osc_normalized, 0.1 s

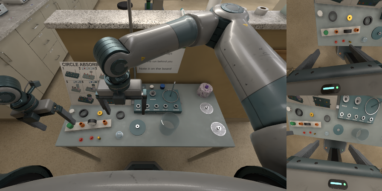R 355 73 314, 0 0 -100, 0 -100 0, 128. L 341 405 198, -4 -8 -100, 18 -98 7, 128. Base. Head 0 55. Camera 126 4 750, 57 0 -82, 0 -100 0

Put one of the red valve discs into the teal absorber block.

[0.000, 0.000, 0.000, 0.000, 0.000, 0.000, -1.00, 0.006, -0.055, -0.039, -0.007, 0.004, -0.023, -1.00, 0.000, 0.000, 0.000, 0.000, 0.000]
